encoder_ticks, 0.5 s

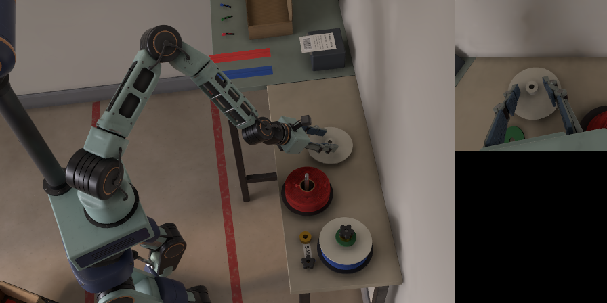R joints -38 63 -47 113 -28 -40 -119, 678 -6 857, 76 -1 -65, -1 -100 0, 56. Torso joints 374. Camera 122 -928 2346, 15 56 -81, 90 -41 -12
1620,2764,1516,3332,1732,1588,688,56,374

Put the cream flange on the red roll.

1628,2787,1523,3309,1743,1588,690,56,374
